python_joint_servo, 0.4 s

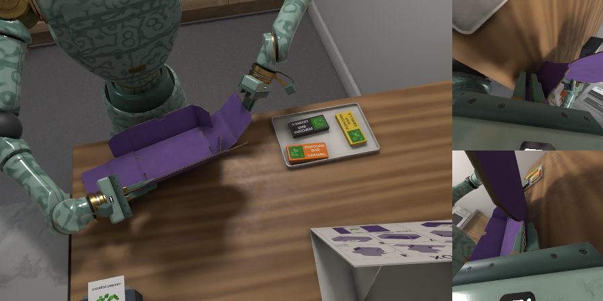R joints 72 30 -64 58 -64 86 -93, 603 -85 43, -12 97 -22, 90 1 -44, 3. L joints 95 71 -94 119 -97 44 -120, 518 210 57, 33 -60 -73, 37 -63 68, 10. Torso joints 195. Base. Camera 1046 -54 876, -47 19 -86, 40 92 -2
right.servo_j([1.255, 0.524, -1.117, 1.011, -1.111, 1.495, -1.630])
right.gripper.move(0.003)
left.servo_j([1.655, 1.238, -1.637, 2.070, -1.701, 0.776, -2.101])
left.gripper.move(0.010)
torso.move(0.195)
base.move(0.000, 0.000, 0.000)

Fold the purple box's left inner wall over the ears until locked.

right.servo_j([1.254, 0.532, -1.118, 1.029, -1.116, 1.482, -1.626])
right.gripper.move(0.000)
left.servo_j([1.567, 1.185, -1.521, 1.882, -1.100, 1.031, -2.673])
left.gripper.move(0.055)
